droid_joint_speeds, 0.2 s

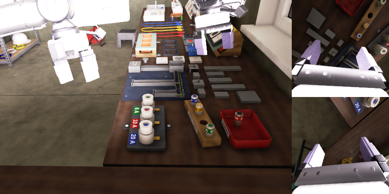R joints 79 35 -78 116 -113 90 127, 501 -95 185, 30 9 -95, 71 65 29, 94. L joints 51 64 -44 126 -115 98 60, 460 331 188, 32 5 -95, 16 -99 0, 94. Torso joints 303. Base. Camera 1066 -76 454, -81 23 -53, 30 95 -4

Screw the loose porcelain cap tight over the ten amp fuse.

[0.00, 0.08, 0.02, 0.05, 0.02, -0.03, -0.10, 0.00, 0.00, 0.00, 0.00, 0.00, 0.00, 0.00, 0.00, 0.00, 0.000, 0.000, 0.000, 0.00]
